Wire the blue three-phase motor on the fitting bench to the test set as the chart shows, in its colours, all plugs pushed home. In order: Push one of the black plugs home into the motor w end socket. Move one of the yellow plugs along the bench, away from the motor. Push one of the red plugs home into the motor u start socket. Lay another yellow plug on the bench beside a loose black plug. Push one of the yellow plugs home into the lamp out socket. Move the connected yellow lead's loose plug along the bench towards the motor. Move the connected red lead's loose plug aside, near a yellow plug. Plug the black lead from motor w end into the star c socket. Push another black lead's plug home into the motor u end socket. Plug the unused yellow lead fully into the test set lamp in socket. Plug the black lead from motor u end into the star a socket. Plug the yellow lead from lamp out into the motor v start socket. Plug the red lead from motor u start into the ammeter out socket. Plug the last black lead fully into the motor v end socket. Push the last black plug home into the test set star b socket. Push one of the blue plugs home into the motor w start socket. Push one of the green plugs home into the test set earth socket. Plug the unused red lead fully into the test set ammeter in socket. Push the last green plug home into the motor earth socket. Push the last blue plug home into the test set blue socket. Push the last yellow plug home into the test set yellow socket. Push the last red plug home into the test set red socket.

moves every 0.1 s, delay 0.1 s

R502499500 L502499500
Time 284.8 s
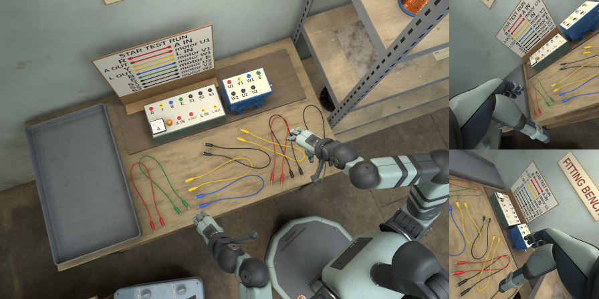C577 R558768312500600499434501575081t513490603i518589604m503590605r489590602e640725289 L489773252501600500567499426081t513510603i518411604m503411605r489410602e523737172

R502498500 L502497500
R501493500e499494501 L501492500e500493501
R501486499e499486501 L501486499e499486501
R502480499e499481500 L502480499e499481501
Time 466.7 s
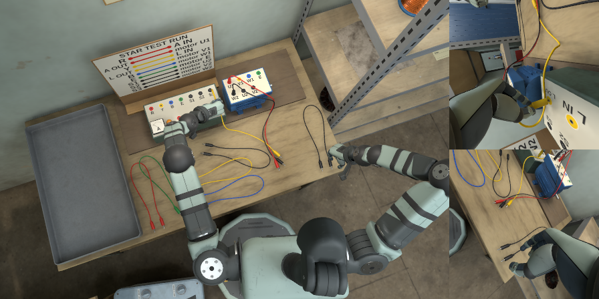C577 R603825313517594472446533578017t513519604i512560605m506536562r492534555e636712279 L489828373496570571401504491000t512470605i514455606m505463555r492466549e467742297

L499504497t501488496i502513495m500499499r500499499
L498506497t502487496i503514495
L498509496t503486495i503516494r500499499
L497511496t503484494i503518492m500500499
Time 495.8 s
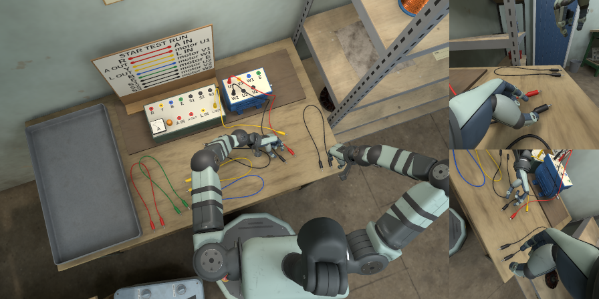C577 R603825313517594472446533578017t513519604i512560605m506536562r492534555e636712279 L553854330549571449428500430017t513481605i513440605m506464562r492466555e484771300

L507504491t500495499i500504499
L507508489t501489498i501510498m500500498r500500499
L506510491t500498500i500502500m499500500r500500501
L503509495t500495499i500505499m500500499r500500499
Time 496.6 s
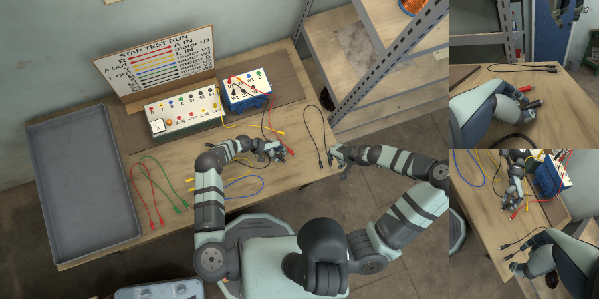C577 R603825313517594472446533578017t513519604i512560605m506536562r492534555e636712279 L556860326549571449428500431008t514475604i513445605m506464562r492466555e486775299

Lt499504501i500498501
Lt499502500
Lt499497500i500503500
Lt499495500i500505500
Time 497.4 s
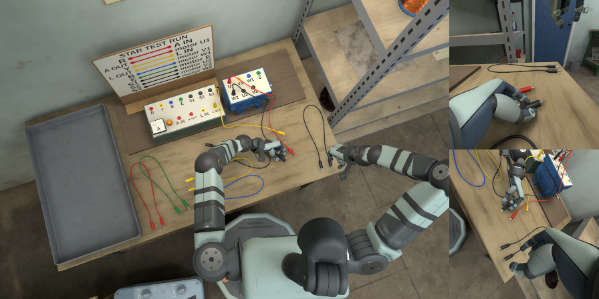C577 R603825313517594472446533578017t513519604i512560605m506536562r492534555e636712279 L556860326549571449428500430004t514473605i513448606m505464562r492466556e486775299

Lt499496499i501506498
Lt500487496i502515495m500500498r500500498
Lt500479493i503522491m500500497
Lt501476490i504525489r500500497
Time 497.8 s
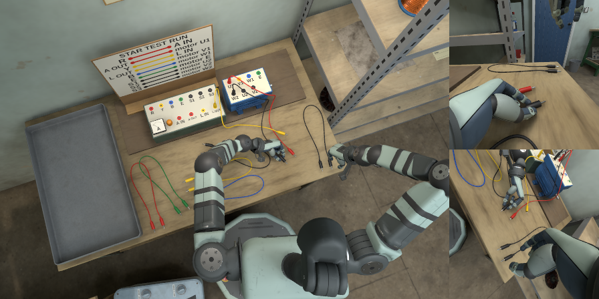C577 R603825313517594472446533578017t513519604i512560605m506536562r492534555e636712279 L556860326549571449428500430002t514472605i514451606m505464562r492466555e486775299

Lm500500497
Lm500500497r500500498
Lt501477491r500500498
Lm500500497r500500498
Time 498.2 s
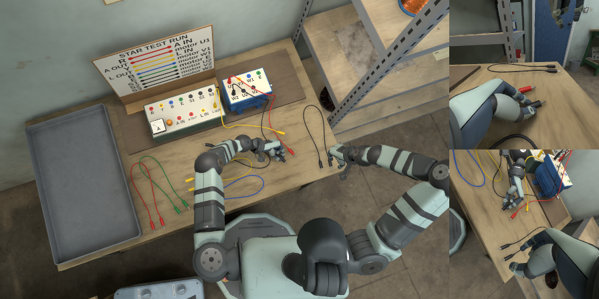C577 R603825313517594472446533578017t513519604i512560605m506536562r492534555e636712279 L556860326549571449428500431000t514471605i514452606m506464557r492466552e486775299

hold
Lm500500497r500500498
hold
L500494497501500501500
L500482495502500501500m500499499r500499498
L501466494505501502500t500481493i503520492
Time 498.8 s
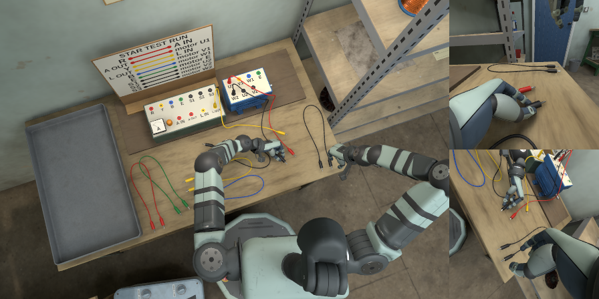C577 R603825313517594472446533578017t513519604i512560605m506536562r492534555e636712279 L556859325549571449428500431001t514471605i514452606m506464554r492466549e486774299

L501454492509503505500t500485495i502516494m500499499
L500447491512504506500t501483494i502518493r500499499
L498446492512504506500t503481493i503520492
L495448496511504507500t504479492i502521491r500499499
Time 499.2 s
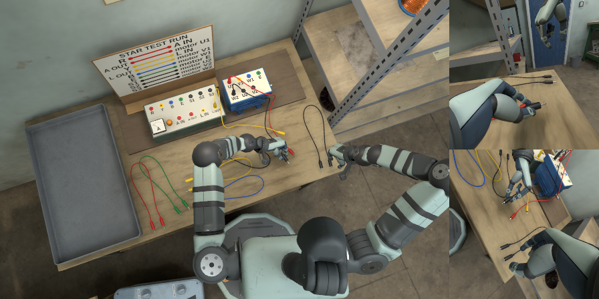C577 R603825313517594472446533578017t513519604i512560605m506536562r492534555e636712279 L557841323543580458426504433001t512471605i515452607m506462553r492465547e487750301

L492448501511505507500t505478491i497520490
L487450506512505506500i500522489
L482453509512504506500
L477457514511504506500
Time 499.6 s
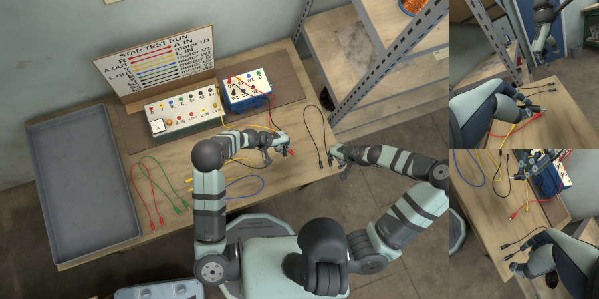C577 R603825313517594472446533578017t513519604i512560605m506536562r492534555e636712279 L553819324532590471421508439000t506470604i515454606m506462553r492464547e488724295

L474461519511504506500t509480493i502519491
L471465523512504506500t509484495i502516493
L468470526512504506500t508489497i500511496
L466474528512504506500
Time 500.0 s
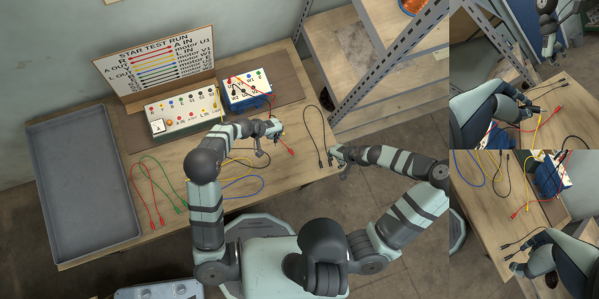C577 R603825313517594472446533578017t513519604i512560605m506536562r492534555e636712279 L542802333522596486417511446000t505470604i514454606m506462553r492464547e485710286

L466478529512504507500i502511496
L464480531512504507500t505487496
L464484531512504506500
L464488531512504506500
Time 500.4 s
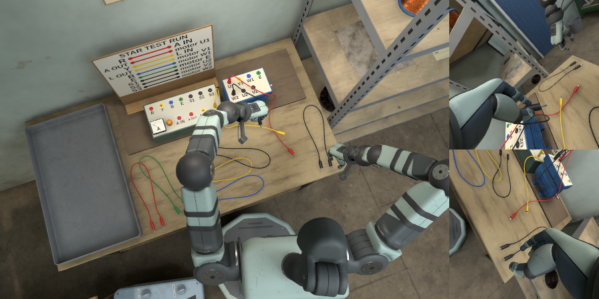C577 R603825313517594472446533578017t513519604i512560605m506536562r492534555e636712279 L527792347512599503413512453002t509472605i513453606m506462553r492464547e481707282

L463491533512504506500t502486496
L463493534512504506500
L464497534512503506500t502484495i502514495
L464500534513503506500t504482494i503516493
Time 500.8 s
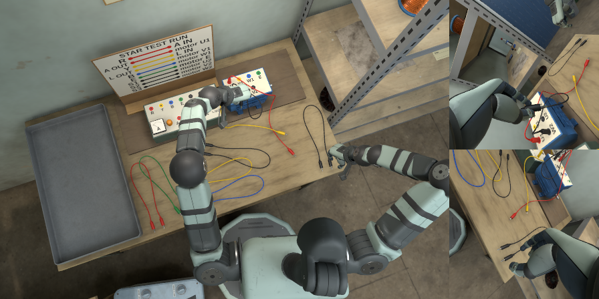C577 R603825313517594472446533578017t513519604i512560605m506536562r492534555e636712279 L511788362504598520409511461001t508472605i514453606m506462553r492464547e477711285

L464503533513504506500t504481493i503518492
L464508533512504506500t505479492i503520491
L466514532512503506500t508477492i501519491
L471524528513503506500t511479493i501519491
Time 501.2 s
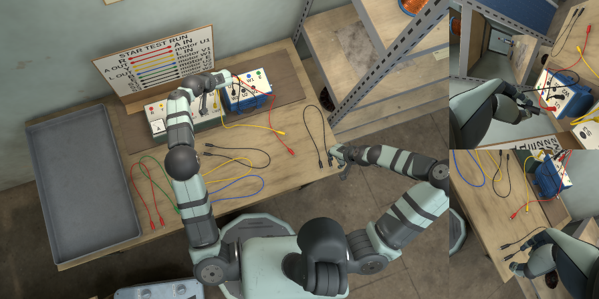C577 R603825313517594472446533578017t513519604i512560605m506536562r492534555e636712279 L495789378496593537406509468000t503469603i517457605m506462553r492464547e472722291

L476534524513504506500t514481494
L484542515512504506500t507492497i501506497
L492548506512503506500
L498548500512503506500
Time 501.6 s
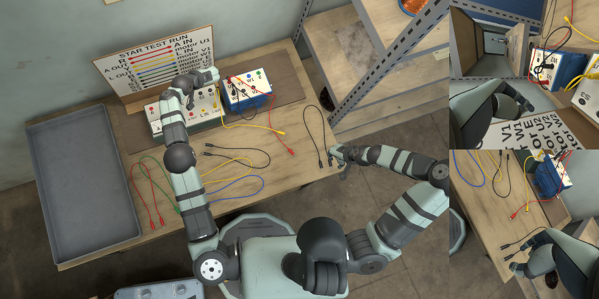C577 R603825313517594472446533578017t513519604i512560605m506536562r492534555e636712279 L484803390491584554403505475000t508456600i516469600m506462553r492464547e468739296

L500544498511503505500
L501530497508502504500t506492496
hold
L500500498t505498500i500500499m500499498r500499499
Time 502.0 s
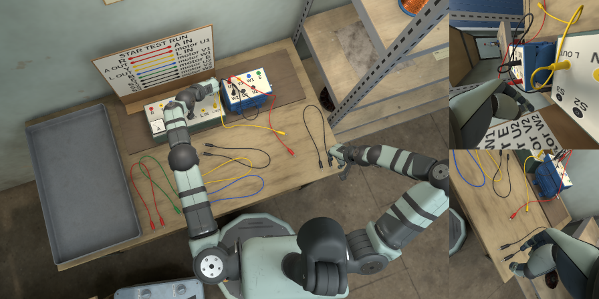C577 R603825313517594472446533578017t513519604i512560605m506536562r492534555e636712279 L483821391487574566402501480000t508456600i516469600m506462553r492464547e470750298

Lt504506504i499492502
L500499498t504507504i499491502m500500501r500500501
Li500492503m500501503r500501503
Lt504506503m500502504
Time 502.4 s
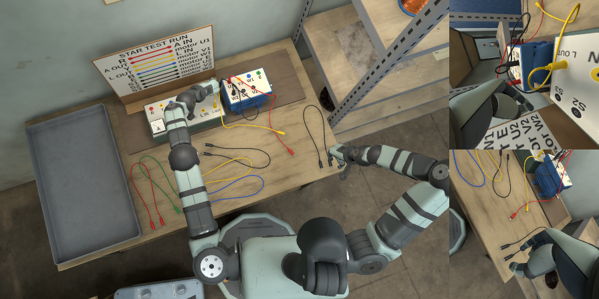C577 R603825313517594472446533578017t513519604i512560605m506536562r492534555e636712279 L483822391487574567402501480000t507458601i516467600m506461551r492463546e470750299

Lm500501504r500501503
Lr500501502
L500495498t504506502i501494503
L501486498t503512503i500488504m500500502r500501502
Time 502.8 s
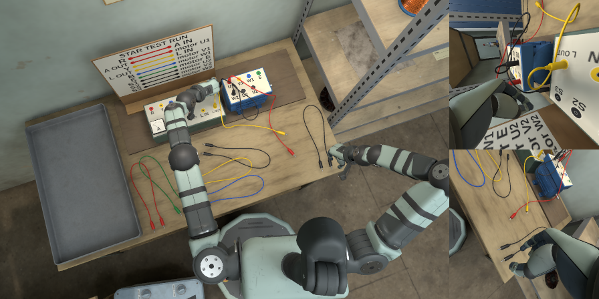C577 R603825313517594472446533578017t513519604i512560605m506536562r492534555e636712279 L483822391487574566402501480000t507459602i516465601m506463556r492465550e470750299

L503476496t503520503i500479504r500501504
L508466493499499501500t502521503i499476503m500501506r500501505
L515461489t502514501m500500505
L523463485499499501500t501507500i499492500
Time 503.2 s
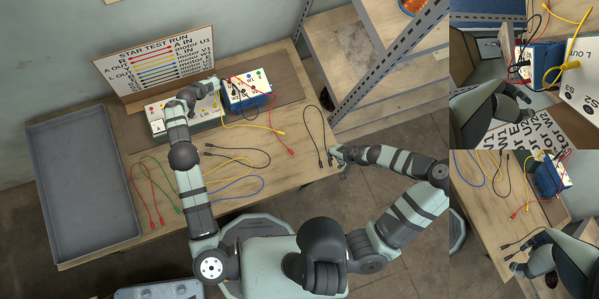C577 R603825313517594472446533578017t513519604i512560605m506536562r492534555e636712279 L484813390486574566402500479008t510475605i516447605m506463559r492466554e471740297

L529472482498499502500i498498500
L535482479498499502500t501501499
L537493478498498501500
L536505477498498501500
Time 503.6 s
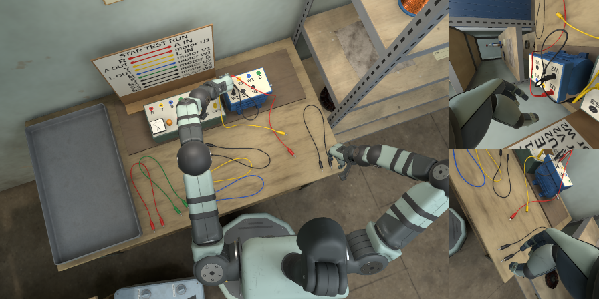C577 R603825313517594472446533578017t513519604i512560605m506536562r492534555e636712279 L497800382484575564403498478018t511482605i514439605m506463562r492466555e481722293

L533515479498499501500t501500500i499500501
L526522483499499501500
L519524488499499501500
L509522493499499501500i499501500
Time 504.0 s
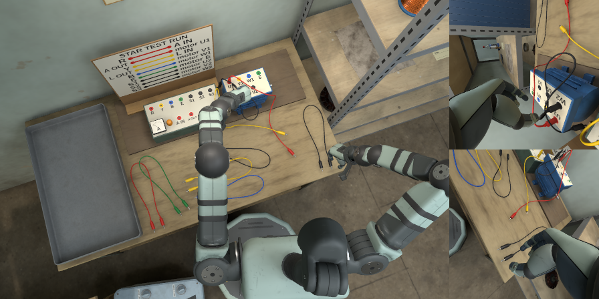C577 R603825313517594472446533578017t513519604i512560605m506536562r492534555e636712279 L511805374481576562403496475018t512482605i513439605m506463562r492466555e492718291

L503515496t501500500
L500507498
hold
hold
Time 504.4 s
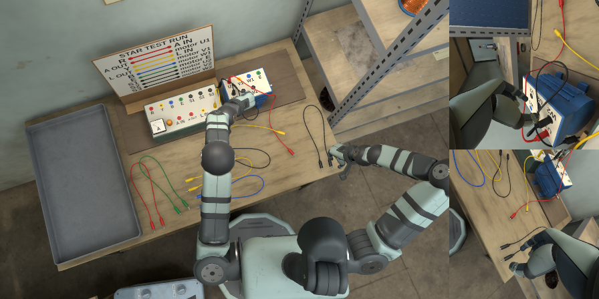C577 R603825313517594472446533578017t513519604i512560605m506536562r492534555e636712279 L514813373479576561403494475018t513482605i512440606m506463562r492466555e494721293

hold
hold
L499503501t500497500i500503500
L499507503t500495499i501505499
L498511506t500498500i500502500
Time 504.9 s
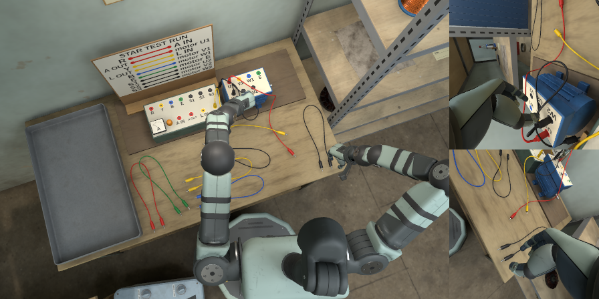C577 R603825313517594472446533578017t513519604i512560605m506536562r492534555e636712279 L514813373480576561403495475017t513481605i512440606m506463562r492466555e494722294

L498513508t500498500i500503500
L498514508t500494499i500507499m500500499r500500499
L498512507t500499500i499500500m500501500r500500501
L498508505t500501500i500498500r500500501
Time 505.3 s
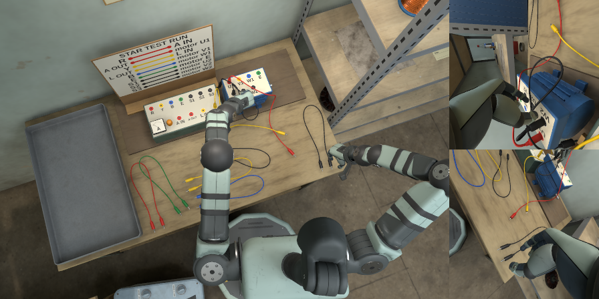C577 R603825313517594472446533578017t513519604i512560605m506536562r492534555e636712279 L514819377480576561403494475011t513477604i513445605m506463562r492466555e494728296

L498505503m500500501
L498503501
Lr500500499
Li500498500
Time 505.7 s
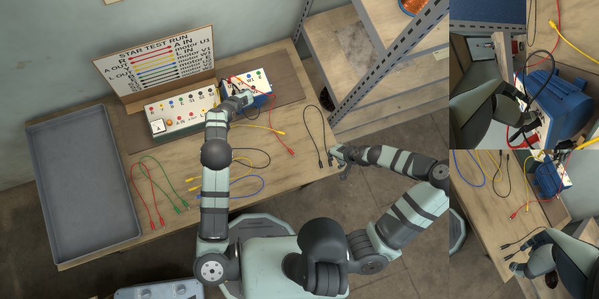C577 R603825313517594472446533578017t513519604i512560605m506536562r492534555e636712279 L513821379480576562403495475012t513478604i513444605m506463563r492466556e493732298

Lt500498500i500500501
Lt500495500i500503500
hold
Lt500496500i501505500
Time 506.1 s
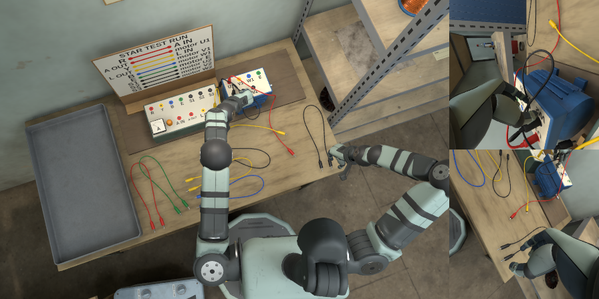C577 R603825313517594472446533578017t513519604i512560605m506536562r492534555e636712279 L513821379480576562403495475010t513476604i512445605m506463563r492466555e493732298

Lt500496500
L498502498t500496500i501505500
Lt500496500i501506500
Lt500496500i501506500
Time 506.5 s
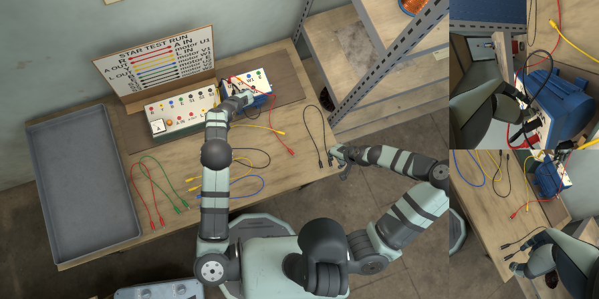C577 R603825313517594472446533578017t513519604i512560605m506536562r492534555e636712279 L513821379480576562403495475003t513471604i513447606m506463563r492466555e493732298

Lt500496500i501507499
Lt499496500i501508499
Lt499496500i501508499
Lt500496500i501507499
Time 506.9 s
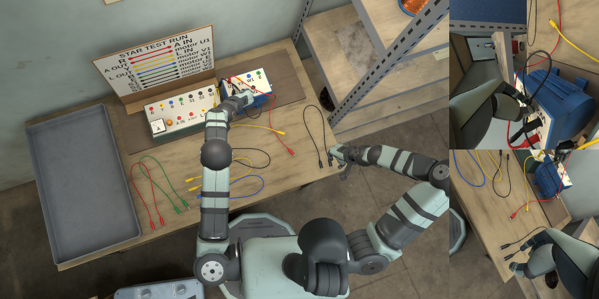C577 R603825313517594472446533578017t513519604i512560605m506536562r492534555e636712279 L513821379480576562403495475000t513467604i513452606m506463563r492466555e493732298

Lt500495500i501508498
Lt500494500i501508498
hold
Lt501490496i502513496m500500498r500500499
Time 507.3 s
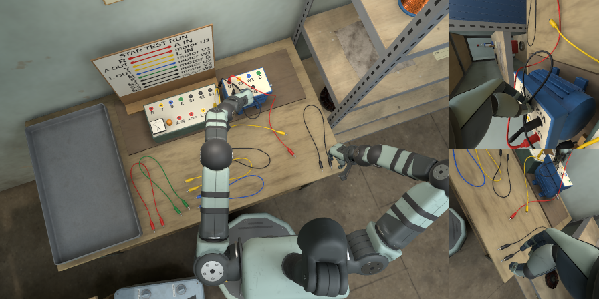C577 R603825313517594472446533578017t513519604i512560605m506536562r492534555e636712279 L513821379480576562403495475000t512464605i514454606m506463563r492466555e493732298

L498502498499500500500t502484494i504519492m500500497r500500497
Lt502483493i504520491
Lm500500497
L498501497m500500497r500500498
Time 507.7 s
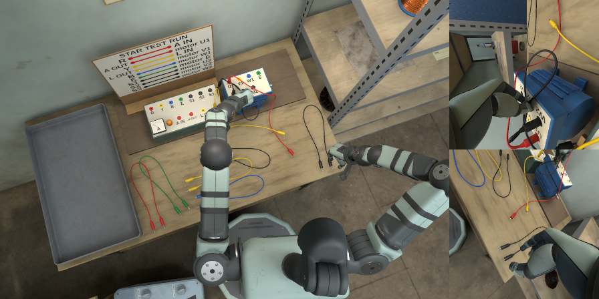C577 R603825313517594472446533578017t513519604i512560605m506536562r492534555e636712279 L513821379480576562403495475000t512463605i514456606m506463560r492466553e493732298

L498498497t502484494r500500498
L499495496m500500497r500500498
L500490496t502485494i503518492r500500498
L501488496t501489496i502514495m500500498r500500498
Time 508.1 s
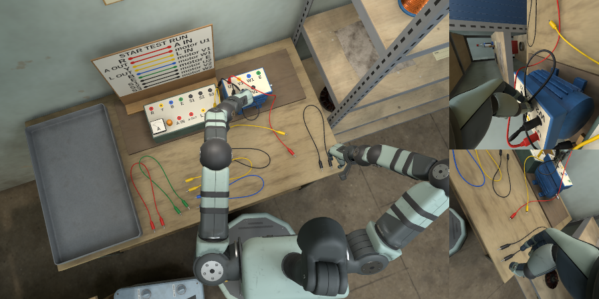C577 R603825313517594472446533578017t513519604i512560605m506536562r492534555e636712279 L513821378480577561403495475000t512463605i514456606m506463557r492466551e493731297

L501489496t501492497i502511496m500500498r500499498
L500492497
L500494497r500499500
Lr500499500
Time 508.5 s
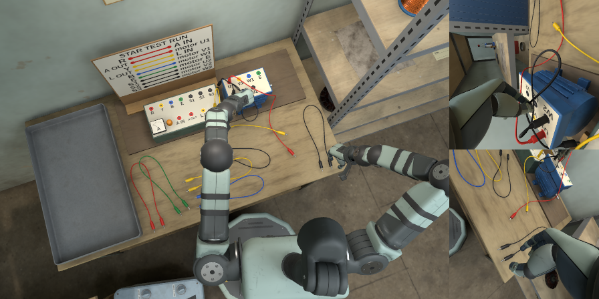C577 R603825313517594472446533578017t513519604i512560605m506536562r492534555e636712279 L513816377480577561403495475000t513465605i515457605m506463554r492466548e494727296

Lm500500501
L499499499
hold
hold
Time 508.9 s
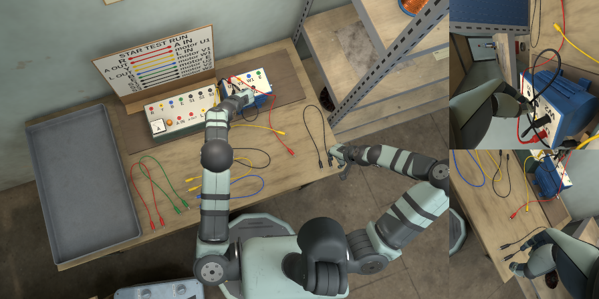C577 R603825313517594472446533578017t513519604i512560605m506536562r492534555e636712279 L514816377480577561403495475000t513465605i515458605m506463555r492465548e494726296

hold
L497491500
L494481502
L490471505500501500500
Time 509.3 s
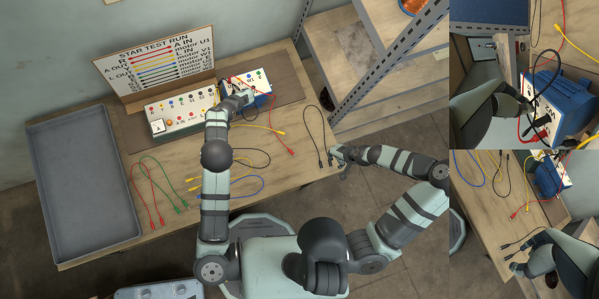C577 R603825313517594472446533578017t513519604i512560605m506536562r492534555e636712279 L513814377480577561403495475000t513465605i515458605m506463555r492465548e494726295

L486464507500502500500
L483462508500503500500
L483461508500503500500
L484462507500503500500
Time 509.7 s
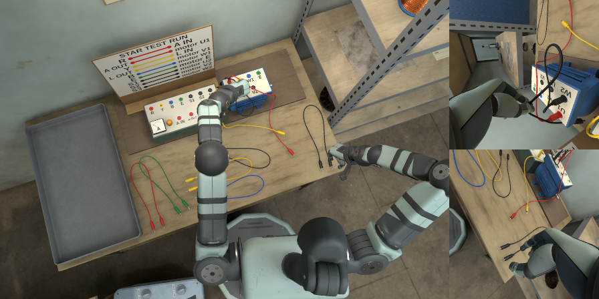C577 R603825313517594472446533578017t513519604i512560605m506536562r492534555e636712279 L508800381481577562403495477000t513465605i515458605m506463555r492465548e490720292

L484461506500503500500
L486460502500503500500
L489459497500503500500e487488490
L495462488500502500500e492482486
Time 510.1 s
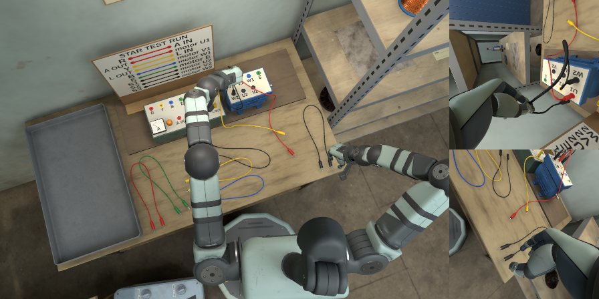C577 R603825313517594472446533578017t513519604i512560605m506536562r492534555e636712279 L502783384484577562402495482000t513465605i515458605m506463555r492465548e484715289

L503466479501503500500
L511475471500503500500
L518484467500503500500
L523495466500503500500
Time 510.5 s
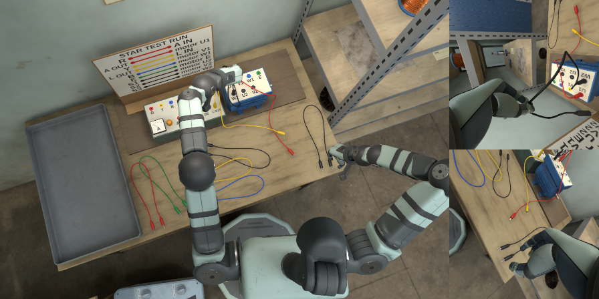C577 R603825313517594472446533578017t513519604i512560605m506536562r492534555e636712279 L503769376487577563401495486000t513465605i515458605m506463555r492465548e484704281

L525502467500503500500
L525508469500503500500t501488496i501510496
L526513471499503500500t500490497i500509497m500500499
L526517473499503500500
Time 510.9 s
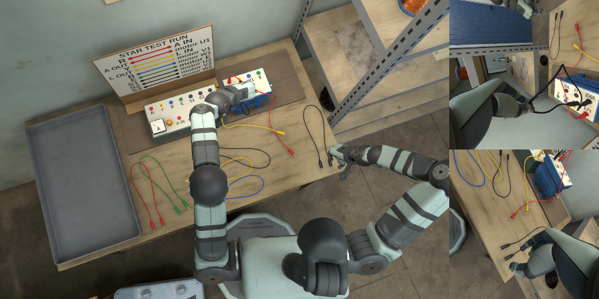C577 R603825313517594472446533578017t513519604i512560605m506536562r492534555e636712279 L514769362490576564401495490000t513465605i515458605m506463555r492465548e491696272

L526520475500503500500i501509497
L525524477500503500500
L524527480500503500500
L522531483m500500501e509509510
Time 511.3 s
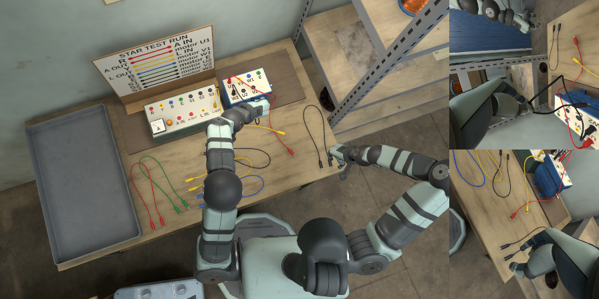C577 R603825313517594472446533578017t513519604i512560605m506536562r492534555e636712279 L526778351492576564400494495000t512465605i514457605m506463554r492465548e499695270

L520533486500502500500e501512515
L516531490500503500500e500514518
L512529493500503499500
L508523495
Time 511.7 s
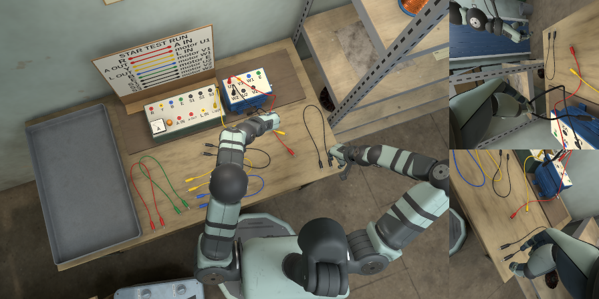C577 R603825313517594472446533578017t513519604i512560605m506536562r492534555e636712279 L535792346495577564400494498000t512465605i514457605m506463555r492465548e501699275

L505517497500501500500e498512512
L502509498e495507508
hold
hold
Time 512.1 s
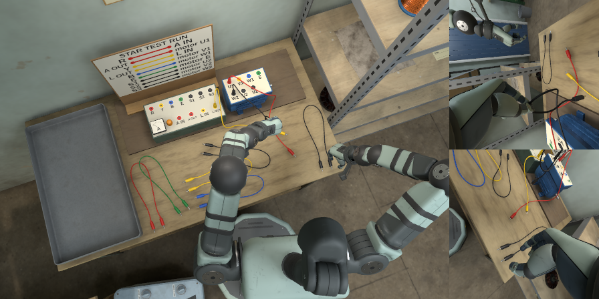C577 R603825313517594472446533578017t513519604i512560605m506536562r492534555e636712279 L538800345496577564400494500000t512465605i514457605m506463555r492465548e501704280

L499499498
hold
hold
hold
